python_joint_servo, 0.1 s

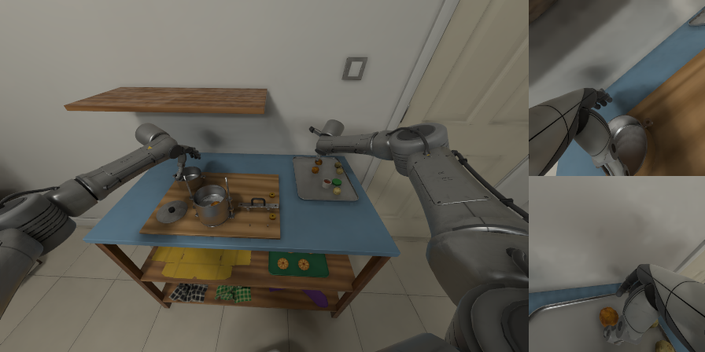R joints 79 56 -101 60 66 -46 101, 854 -507 54, 20 14 -97, 57 -82 0, 38, tips 12 13 134, 16 88 135, 6 47 80, -11 43 71. L joints 70 38 -59 72 61 -59 26, 841 149 88, 0 0 -100, -92 39 0, 104, tips 7 31 120, 25 -133 121, 7 -134 121, -11 -134 117. Torso joints 640. Base. Head -14 38. Camera 141 -22 551, 76 -19 -62, -24 -97 0
right.servo_j([1.375, 0.978, -1.766, 1.041, 1.150, -0.809, 1.757])
right.gripper.move(0.038)
right.move_thumb(0.012, 0.013, 0.134)
right.move_index(0.016, 0.088, 0.135)
right.move_middle(0.006, 0.047, 0.080)
right.move_ring(-0.011, 0.043, 0.071)
left.servo_j([1.218, 0.656, -1.025, 1.251, 1.068, -1.030, 0.447])
left.gripper.move(0.104)
left.move_thumb(0.007, 0.031, 0.120)
left.move_index(0.025, -0.133, 0.121)
left.move_middle(0.007, -0.134, 0.121)
left.move_ring(-0.011, -0.134, 0.117)
torso.move(0.640)
base.move(0.000, 0.000, 0.000)
head.move(-0.241, 0.662)

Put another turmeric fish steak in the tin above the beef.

right.servo_j([1.375, 0.977, -1.768, 1.044, 1.144, -0.810, 1.764])
right.move_index(0.017, 0.088, 0.135)
left.servo_j([1.218, 0.655, -1.025, 1.250, 1.069, -1.029, 0.447])
left.move_thumb(0.006, 0.031, 0.120)
